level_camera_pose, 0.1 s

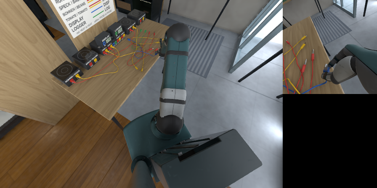R 151 699 808, -54 58 61, 83 45 32, 4, tips 16 33 125, 16 59 126, 6 45 63. Base. Head -22 62. Camera 1579, 0 88 47, 100 0 0
R538675452446558561583545532004t500500500i500500500m500500500 B500500500 E500500

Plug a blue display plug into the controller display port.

R538675452446558561584545532000t499511497i502489496 B500500499
